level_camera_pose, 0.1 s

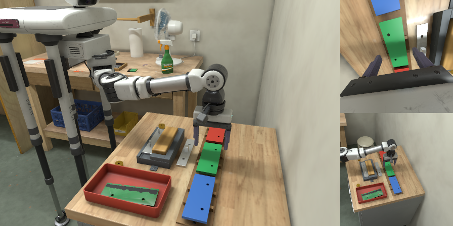R 125 444 645, 1 100 0, -96 1 28, 84. Base. Camera 522, -1 46 89, 100 2 0
R531611411501600500404501528084 B500500500

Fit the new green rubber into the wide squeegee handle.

R531618411501600500404501529081
